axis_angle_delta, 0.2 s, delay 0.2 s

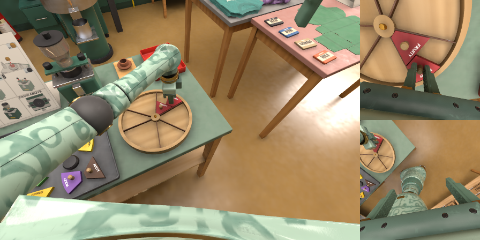R 362 -197 1285, 0 0 -100, 0 -100 0, 110. L 567 77 842, 1 -1 -100, 99 11 1, 15. Base. Camera 122 5 1396, 53 4 -85, 8 -100 0

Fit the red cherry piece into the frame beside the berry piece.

right position: 0.0 0.0 0.0
left position: 0.0 0.1 0.6; gripper: 2.5
base: 0.0 0.0 0.0
